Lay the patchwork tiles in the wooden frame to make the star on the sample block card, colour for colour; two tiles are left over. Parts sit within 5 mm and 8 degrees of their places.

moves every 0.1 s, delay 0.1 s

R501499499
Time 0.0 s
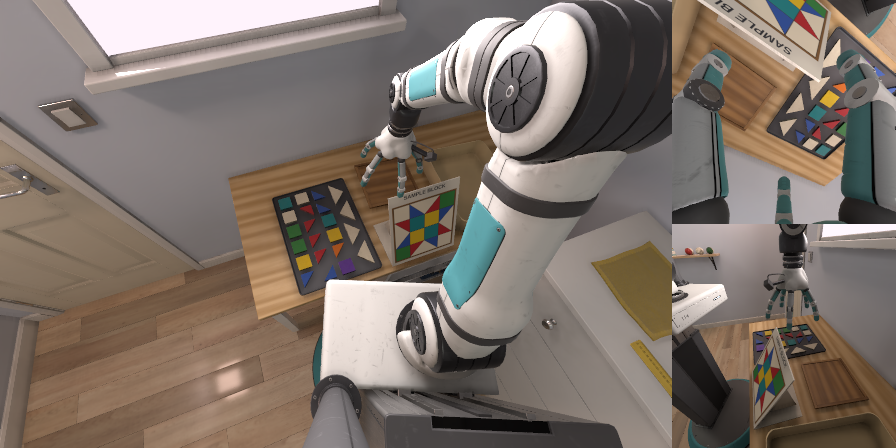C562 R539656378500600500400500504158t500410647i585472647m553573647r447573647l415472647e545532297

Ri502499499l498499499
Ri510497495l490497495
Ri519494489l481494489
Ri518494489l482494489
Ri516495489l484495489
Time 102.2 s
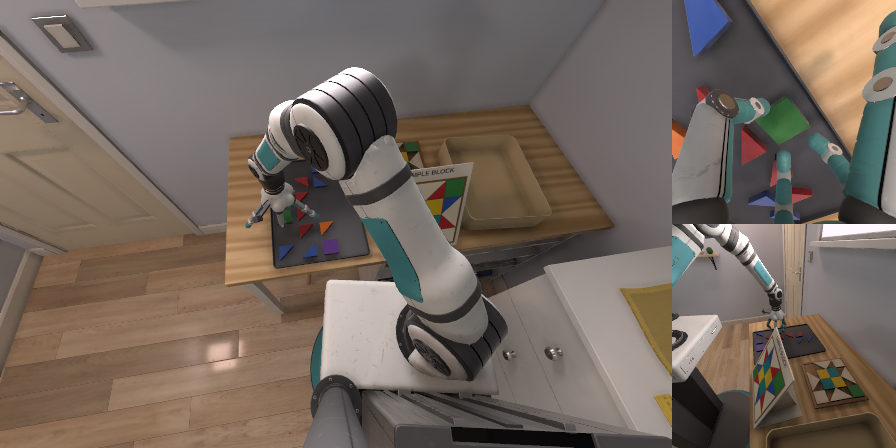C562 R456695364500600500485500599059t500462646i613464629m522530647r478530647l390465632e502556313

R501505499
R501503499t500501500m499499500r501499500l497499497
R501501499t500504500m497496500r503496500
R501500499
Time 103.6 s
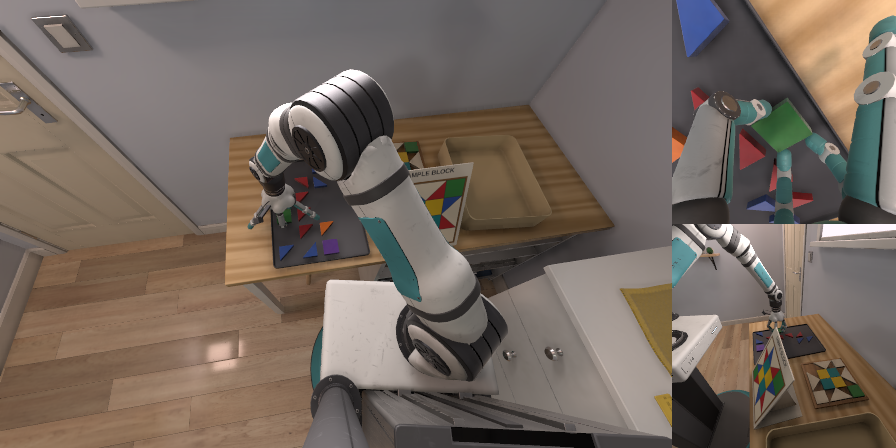C562 R456696364500600500485500599053t500465646i608465634m520528646r480528646l390464632e502557314

R513489506500492500500i499500501l501500501
R525491513500485500500
R537491521500477500500
R546491527500472500500m501498500r499498500l500500499
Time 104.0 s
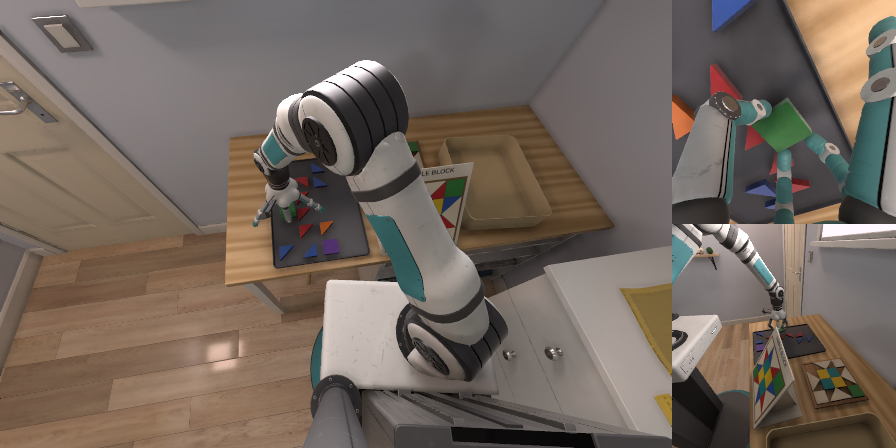C562 R462692367500600500472500596053t500465647i608465633m520528646r480528646l391465633e506554314

R552492530500469499500
R554493532500469499500
R554495533500469500500
R553496533501470500500
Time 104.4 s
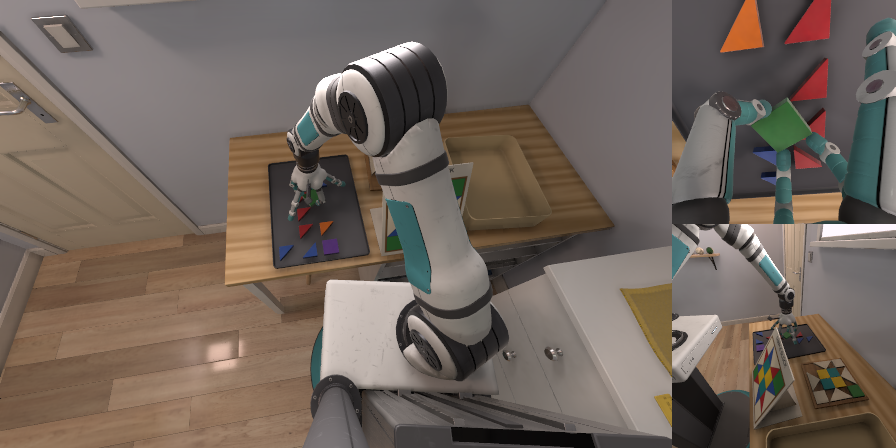C562 R480689378500600500438500579053t500465647i607465634m521527647r479527647l394465635e517552319

R554498533501471500500
R555499532501473499500
R556500530500474499500
R557502525500474499500
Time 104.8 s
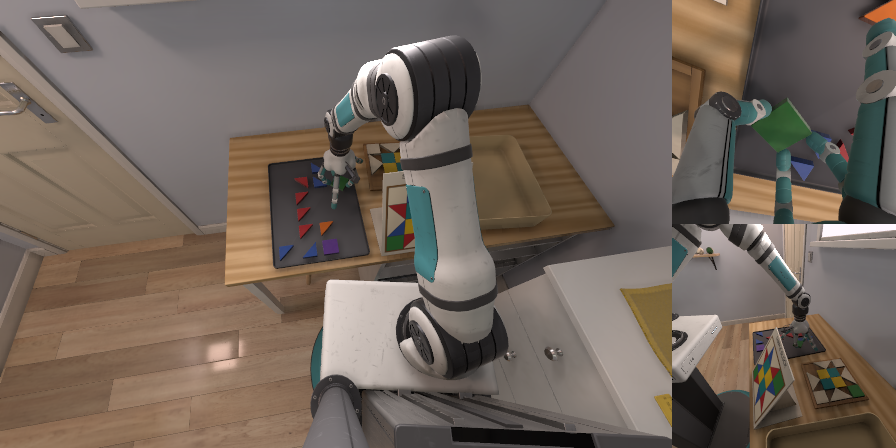C562 R506688394499600500409500541053t500465647i607465634m521527647r479527647l395466636e528553325

R557504520501475500500
R553505510501478500500
R547507500501482499500
R532508494500488499500
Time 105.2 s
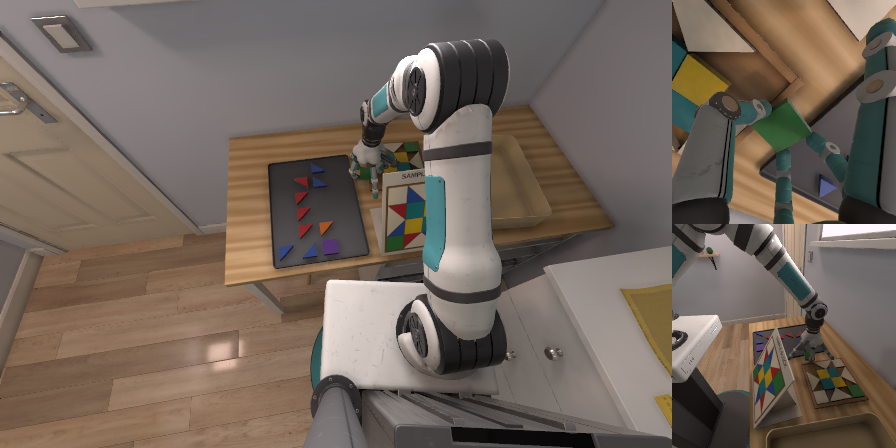C562 R529690402499600500400499506053t500465647i607465634m521527647r479527647l395466636e539556330

R518507492500493500500
R508504495
hold
Rm499499500r501500500
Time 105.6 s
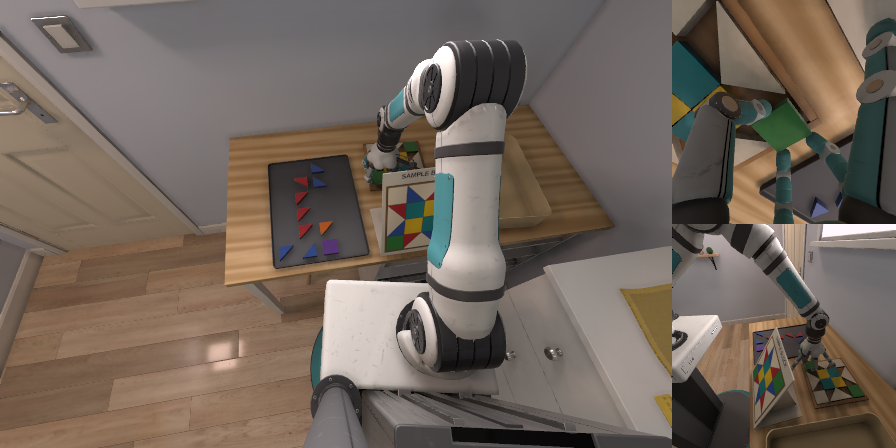C562 R539693400499600500400499493053t500465647i607465634m521527647r479527647l395466636e543556330

hold
hold
R500501498
R500502498500499501500
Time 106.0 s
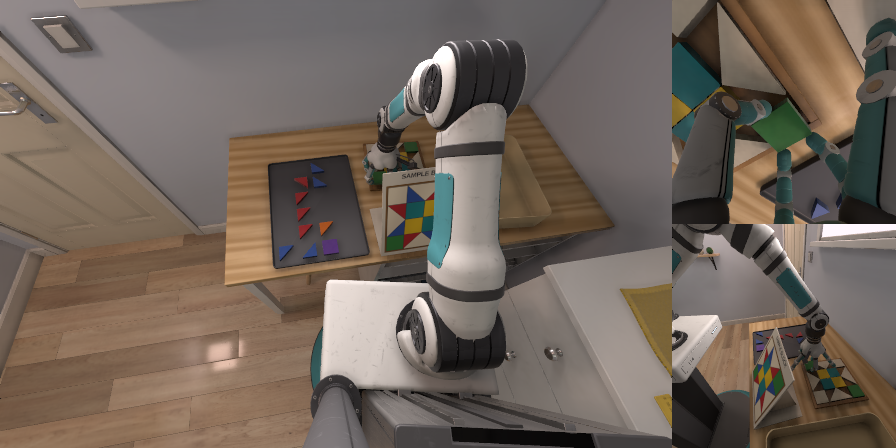C562 R539693400500600500400500493053t500465647i607465634m520528647r480528647l395466636e543556330

R501504499500499502500
R502505500500500503500
R502506499
R501504499500500502500
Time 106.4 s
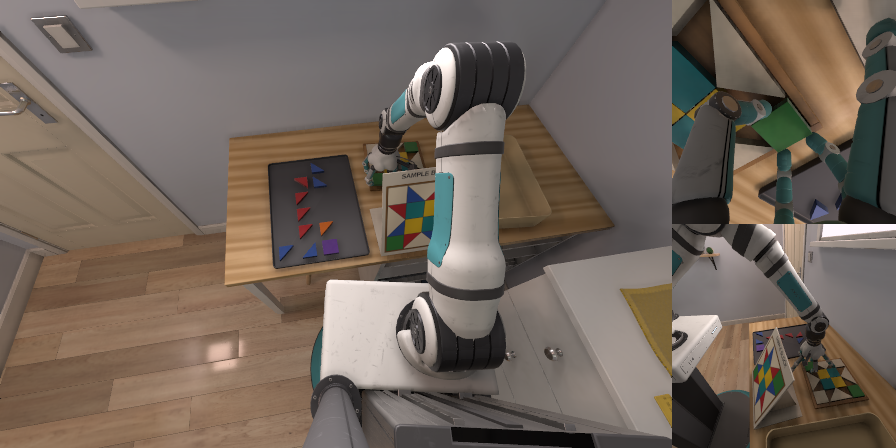C562 R539696400497600500400497493053t500465647i607465634m520528647r480528647l395466636e544557331

R500502498
R499500498r500499500l496499497
R499500498t500501500m500499500l499500499
R500500499t500499500m501500500r500501500l500500501
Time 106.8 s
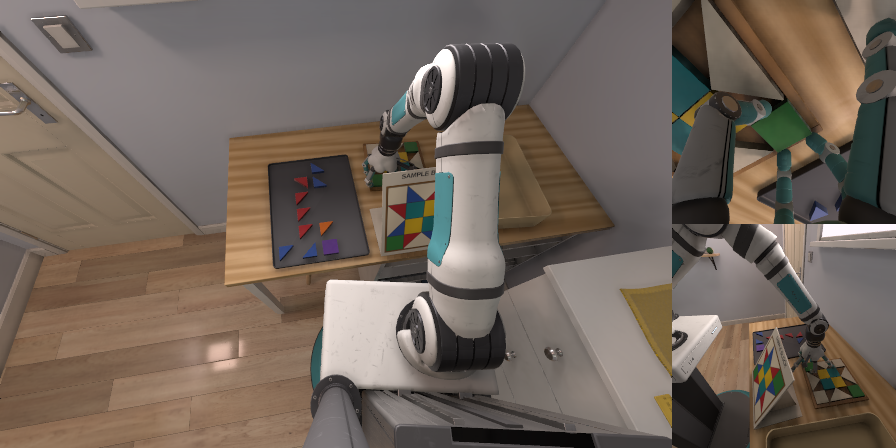C562 R538697400496600500400496493053t500465647i607465634m520528647r480528647l394466635e544558332

Rm501501500l501500501
Rt500499500m501502500r499502500l501500501
Rt500499500m501502500
Rt500498500m501502500r498502500
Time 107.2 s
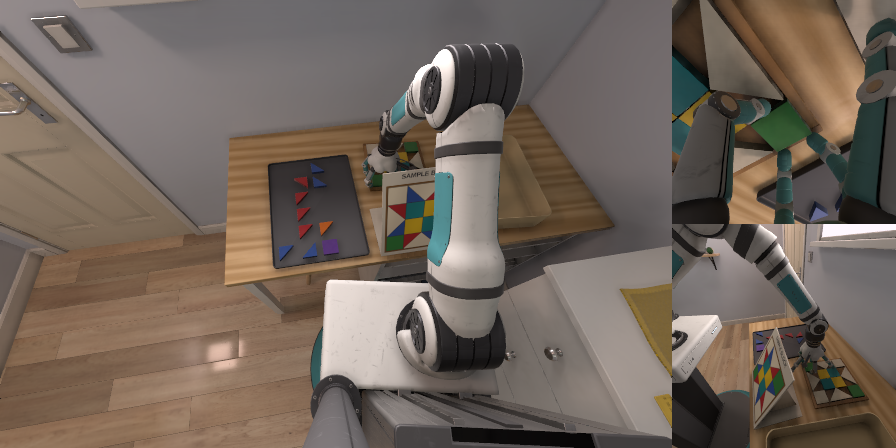C562 R538697400496600500400496493056t500463647i607465634m521529647r480529647l394466636e544558332

Ri501500499m501502500l499500499
R501498499t500499500i502499498l497499497
R501496499500500499500i504499497l495498495
R501492499500500498500i505499496l493498494
R500489499501500498500l492498493
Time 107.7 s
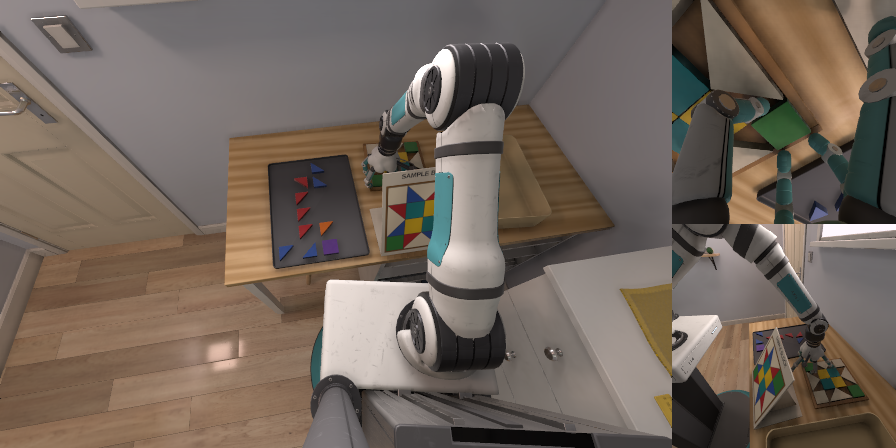C562 R538697400496600500400496493060t500462647i608465633m522531647r478531647l396466637e544558332

R497487499501498498500t500504500i502500498m498497500r502497500l493498494
R492484500500496498500t500508500m496494500r504494500
R481484500500491498500t500510500m494491500r506492500
R466485499500484499500t500511500m493490500r507490500l498499498
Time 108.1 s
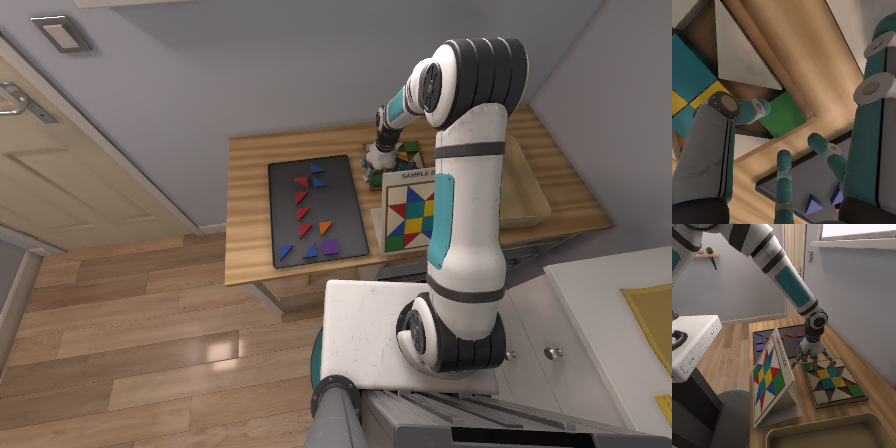C562 R537691400499600500401499490055t500465647i610464632m521529647r479529647l389464631e542555329

R452488498500478500500t500506498i502499498m496495498r503495498l500500499
R443492497500474500500t500501500i503499497m499499500r501499500l500500499
R438497496500472500500t500502500m498498500r501498500
R436501495500472501500t500505499m497496499r503497499l499500500
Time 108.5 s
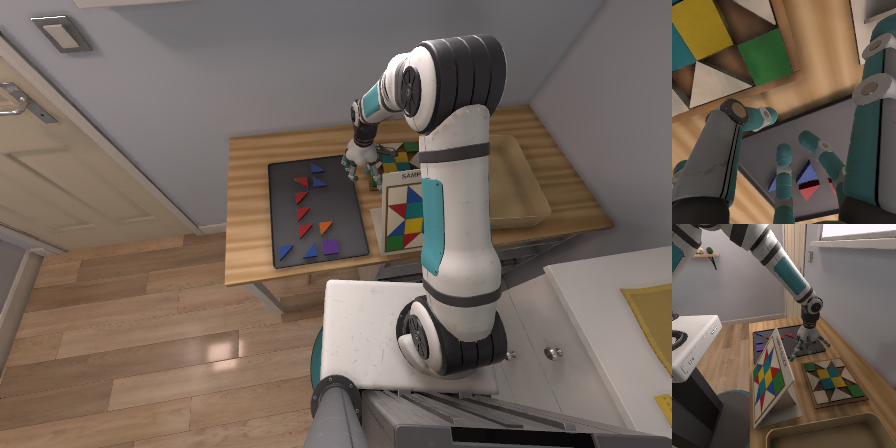C562 R521687400501600500406501465035t500475646i610465632m515521646r485521646l388464630e533554327

R440505495500473501500t500515493i499500500m492489494r508489494l501500502
R446509495500476501500t500501500i503499497m499499500r501499500l499500500
R458512496500481501500t500502499i502499498m498497499r501498499l502500502
R473514497500487501500t500493504i506498494m503505503r497504503l500500499
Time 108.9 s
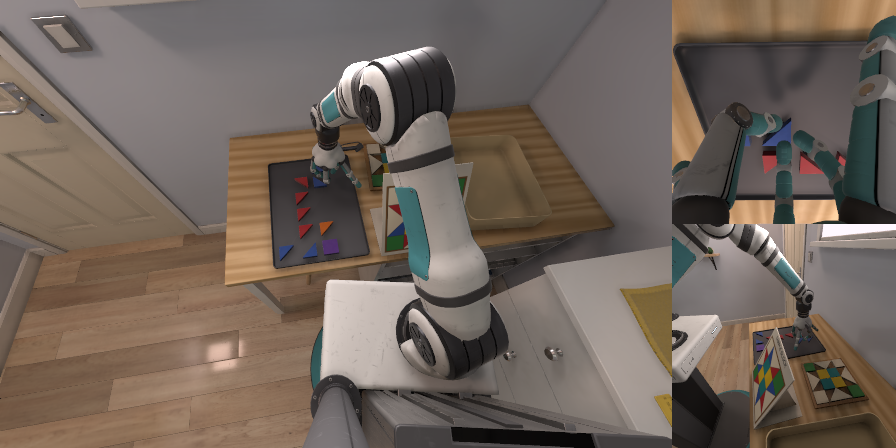C562 R492689398501600500431501428019t500484643i608465634m510514644r489515643l388464630e521559327

R486511498500493501500i504499496
R495505499
Ri504499496l496499496
R501499499i504499496l496499496
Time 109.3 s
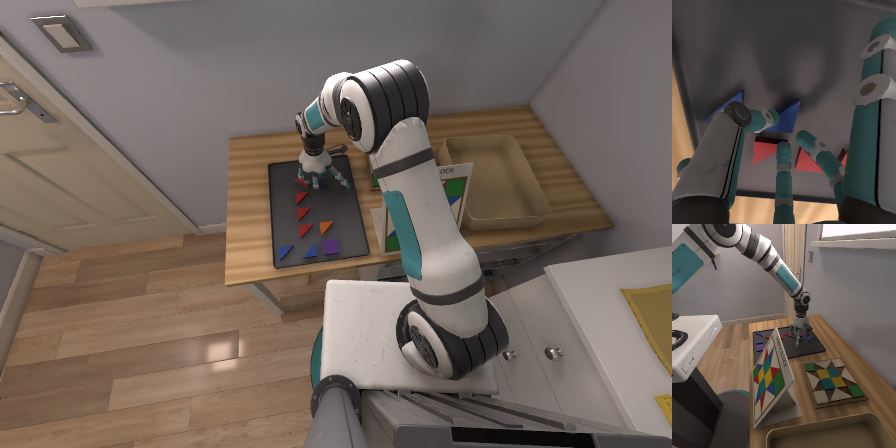C562 R483694397500600500441500419029t500477646i609465633m513519646r487518646l391465633e516563329

Rl496499496
R501500499l496499496
R501504499500501500500
R501507499500502500500l496498496
R501508500
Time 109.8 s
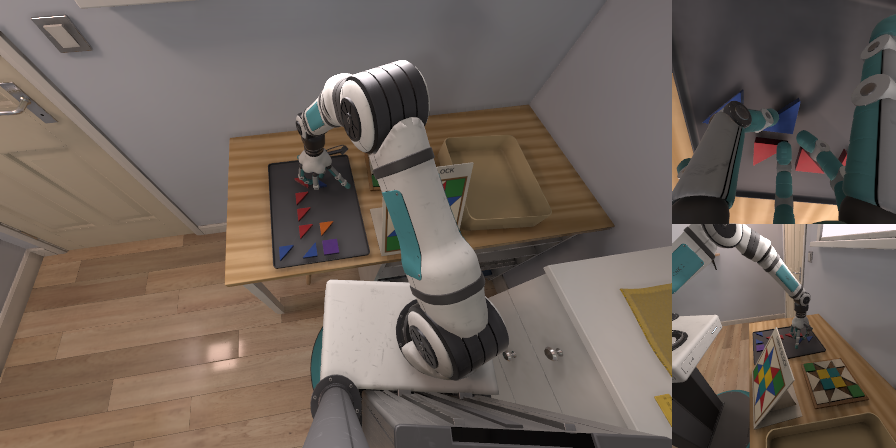C562 R483694397500600500440500420030t500477647i609465632m513519646r487519646l390465632e516563329

R501506499
R501504499
R501502499t500503500m499498500r501498500l499500499
R501501499t500505500m498496500r502497500l499500499
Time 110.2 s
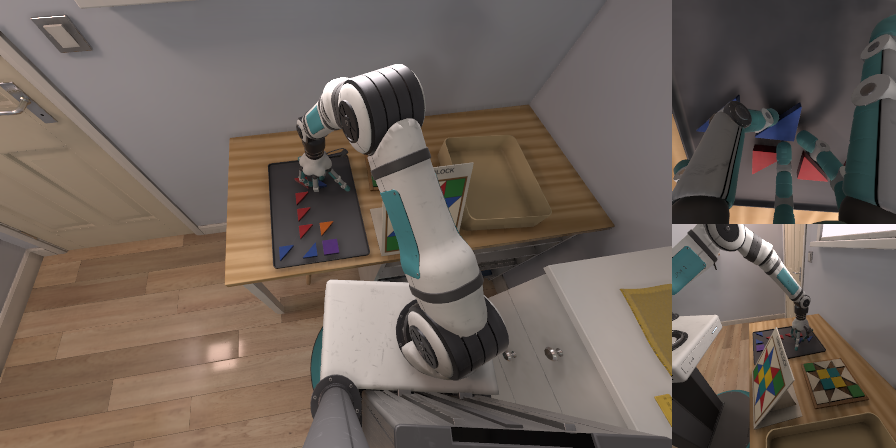C562 R483698397500600500439500421030t500477647i609465632m513519646r487519646l389464630e516565330

R501500499t500505500
Rt500501500m500499500r503496500
Rt500502499i502499497m499499499r501499499
Ri502499498l499500499
Ri501499499l500500499
Rl501500500
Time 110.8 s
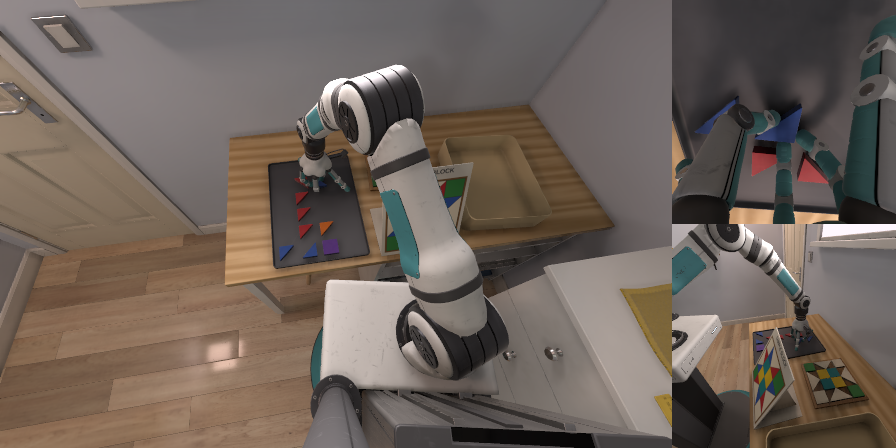C562 R483698398500600500439500421026t500479647i609465633m513517647r488517647l390464632e516566330

hold
R501497499
R501493499
R501489499
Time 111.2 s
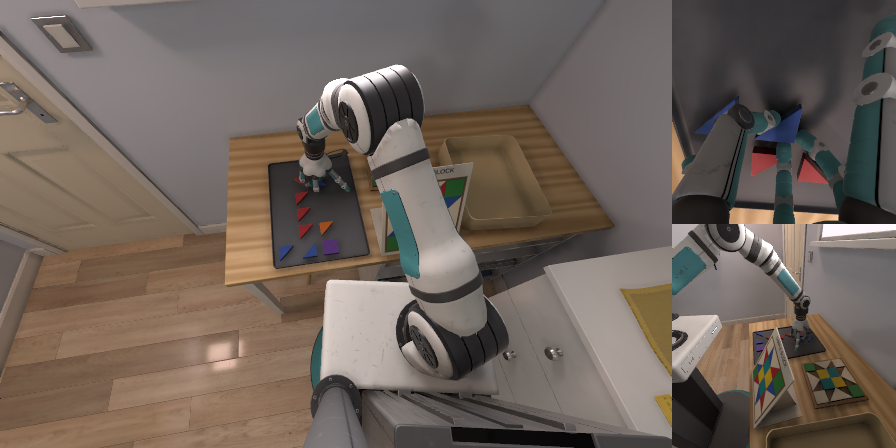C562 R484698397500600500439500421027t500480647i609464632m513518647r487517646l395466636e516565330

R501487499
R505488502
R510489506
R521491512500501500500
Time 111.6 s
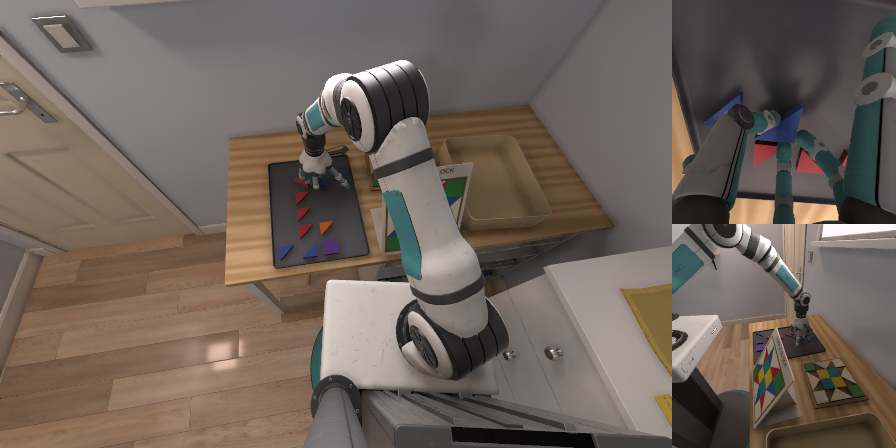C562 R484694398500600500439500421027t500480647i609464632m513518647r487517646l395466636e517563329

R533493518
R543494524500502500500
R547495527
R549496529500502500500
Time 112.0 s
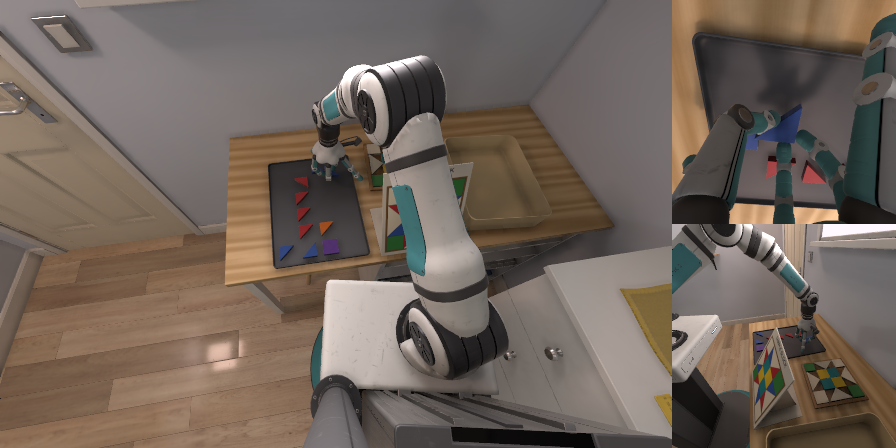C562 R497691405500600500438500422027t500480647i609464632m513518647r487517646l395466636e523563332

R550497529501502500500
R551498529501502500500
R551499529
R551501529500502499500
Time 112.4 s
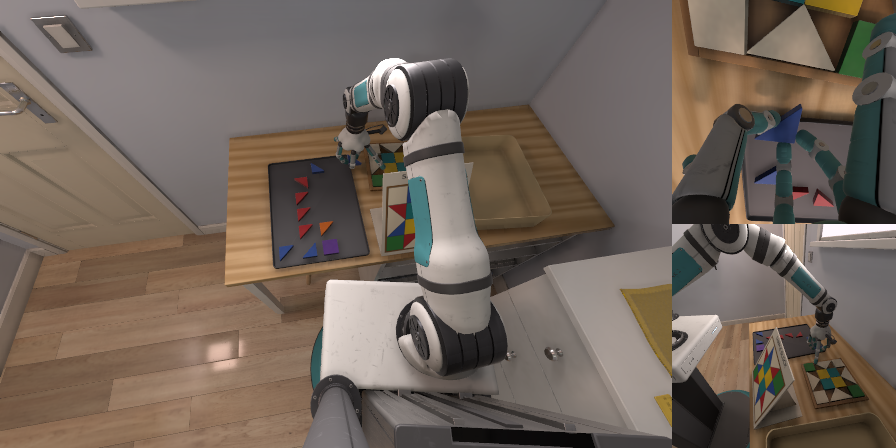C562 R518690418499600500436500424027t500480647i609464632m513518647r487517646l395466636e534567337

R549501528
R545502526500502500500
R540503522
R529505515501501500500
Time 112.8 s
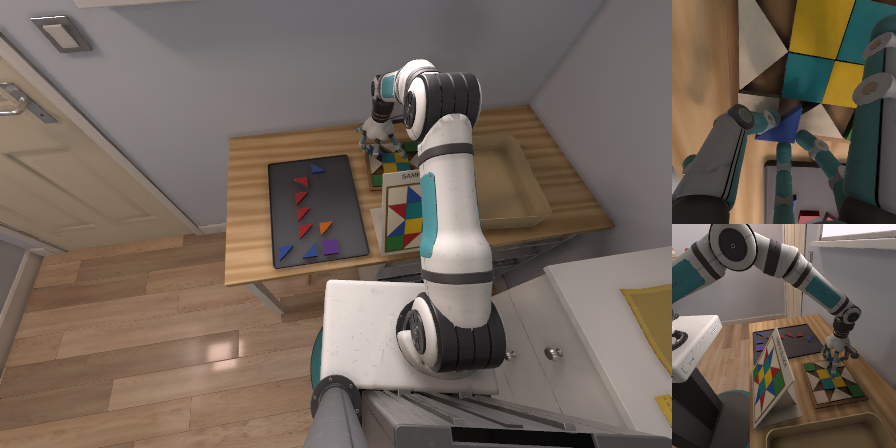C562 R539691430500600499434499425027t500480647i609464632m513518647r487517646l395466636e543576343

R517506509
R507504504
hold
hold
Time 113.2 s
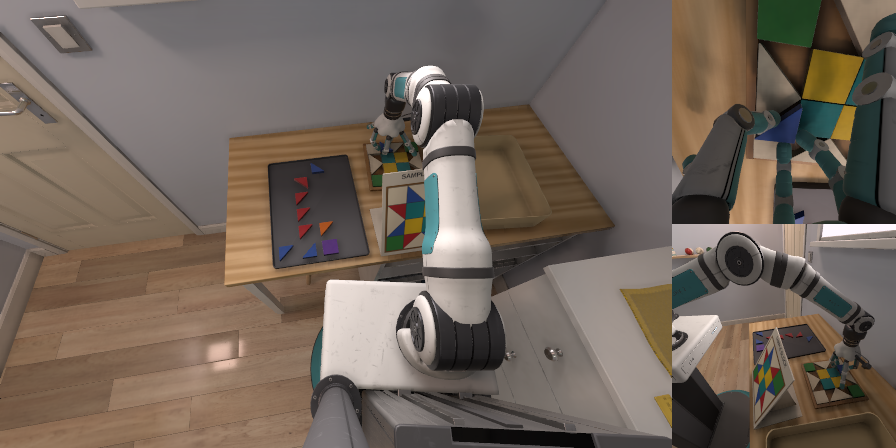C562 R547694435500600500433500426027t500480647i609464632m513518647r487517646l395466636e547582346

hold
hold
R500499498503500497500
R500500498506500495500
R499501498507500494500
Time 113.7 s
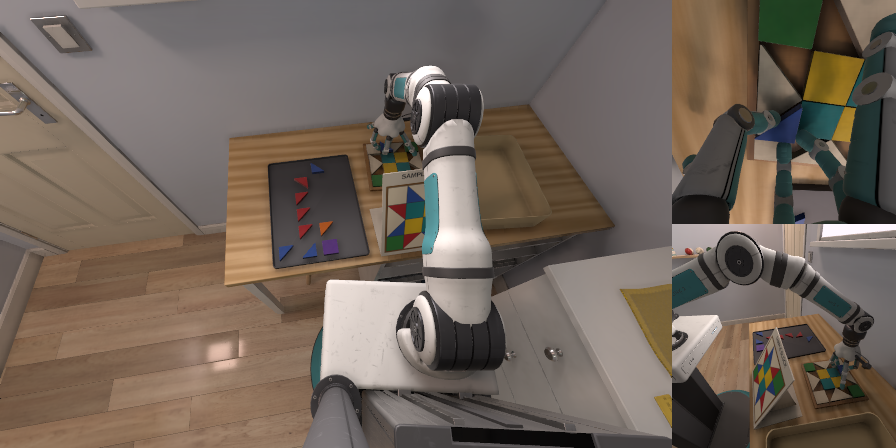C562 R547694435501600502433502426027t500480647i609464632m513518647r487517646l395466636e547581345

R499502498505500495500
R499501497503500497500
R500499497
R500499498498500502500
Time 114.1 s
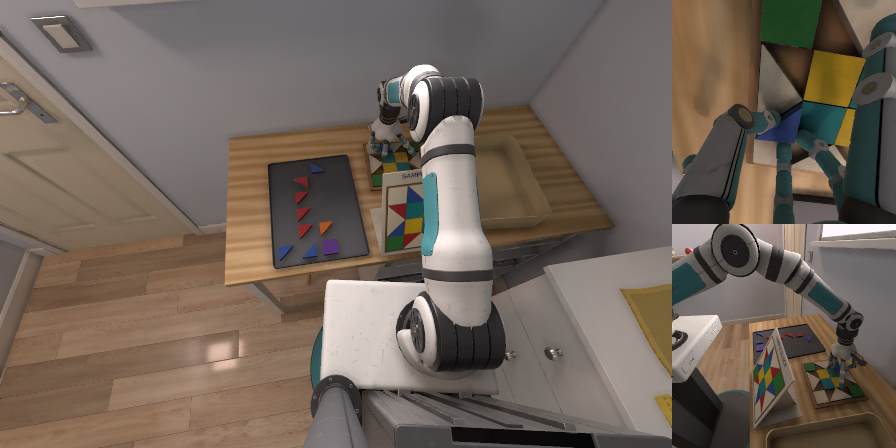C562 R547695435508599509434512426026t500480647i609464632m513518647r487517646l395466636e544577344

R501500499496500504500
R503501501494500506500
R503500502494500506500i500501500m499500500r501500500l496499497
R502500501496500504500t500501500i501500500r501500500l499500499
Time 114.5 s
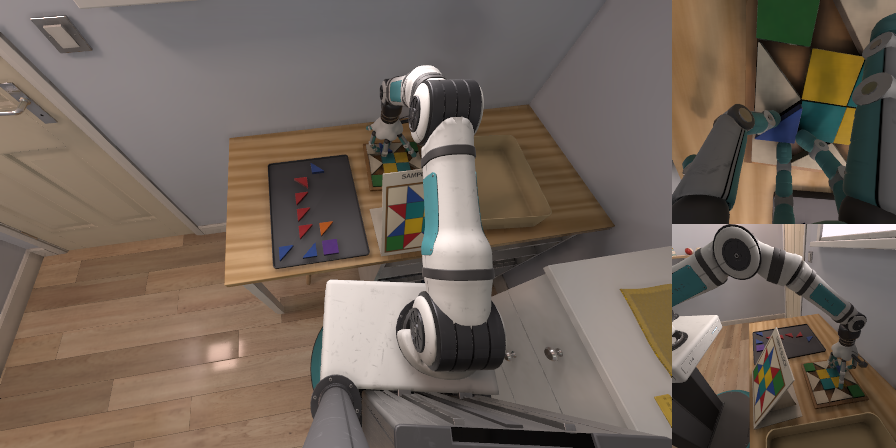C562 R546695435505600505433507426026t500480647i609464632m513518647r487517646l395466636e546580345

Rt500499500m501500500r500501500l500499500
Ri501499499m501500500r499500500l501500501
Rt500498500m501501500r499501500l502500501
Rt500498500i499500501l501501501
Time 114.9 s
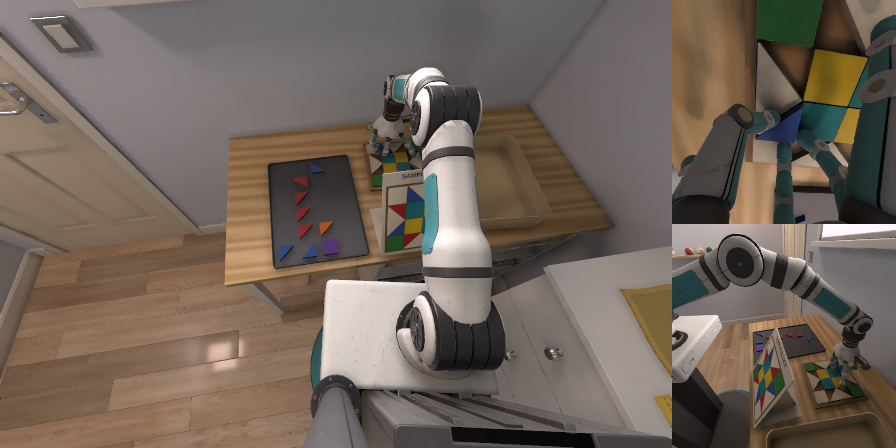C562 R547695435500600500433500426028t500479647i609465632m513518647r487518647l394465635e547582346

Rt500498500i499500500m501502500r499502500
Rt500498500r500501500
Rt500498500i501500499r500500499
Ri499500501r500499500
